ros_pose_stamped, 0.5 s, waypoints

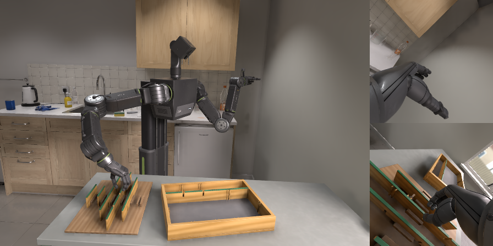R 184 -592 83, -2 -1 -100, 81 58 -2, 17, tips 13 25 104, 17 54 105, 4 54 106, -11 55 102, -23 56 92. L 398 476 483, 77 63 3, 63 -77 0, 81, tips 13 10 103, 18 -89 104, 3 -90 105, -11 -90 102, -24 -88 86. Base. Camera 857 -1222 578, -50 83 -24, 85 52 3
right_pose: {position: {x: 0.1840, y: -0.5920, z: 0.0828}, orientation: {x: -0.456, y: -0.890, z: 0.008, w: 0.008}}
right_gripper: {position: 0.0168}
right_thumb: {thumb_x: 0.0131, thumb_y: 0.0248, thumb_z: 0.1042}
right_index: {index_x: 0.0173, index_y: 0.0540, index_z: 0.1050}
right_middle: {middle_x: 0.0037, middle_y: 0.0543, middle_z: 0.1058}
right_ring: {ring_x: -0.0107, ring_y: 0.0548, ring_z: 0.1018}
right_little: {little_x: -0.0232, little_y: 0.0563, little_z: 0.0917}
left_pose: {position: {x: 0.3976, y: 0.4760, z: 0.4827}, orientation: {x: -0.656, y: -0.233, z: -0.676, w: 0.241}}
left_gripper: {position: 0.0806}
left_thumb: {thumb_x: 0.0127, thumb_y: 0.0104, thumb_z: 0.1033}
left_index: {index_x: 0.0177, index_y: -0.0890, index_z: 0.1043}
left_middle: {middle_x: 0.0034, middle_y: -0.0895, middle_z: 0.1052}
left_ring: {ring_x: -0.0105, ring_y: -0.0901, ring_z: 0.1021}
left_little: {little_x: -0.0236, little_y: -0.0879, little_z: 0.0857}
base: {forward: 0.0000, left: 0.0000, turn_left: 0.000}

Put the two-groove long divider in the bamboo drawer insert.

right_pose: {position: {x: 0.1808, y: -0.5879, z: 0.0785}, orientation: {x: -0.462, y: -0.887, z: 0.008, w: 0.004}}
right_gripper: {position: 0.0170}
right_thumb: {thumb_x: 0.0130, thumb_y: 0.0246, thumb_z: 0.1042}
right_little: {little_x: -0.0232, little_y: 0.0559, little_z: 0.0917}
left_pose: {position: {x: 0.3987, y: 0.4761, z: 0.4824}, orientation: {x: -0.656, y: -0.233, z: -0.676, w: 0.241}}
base: {forward: 0.0001, left: 0.0001, turn_left: 0.000}
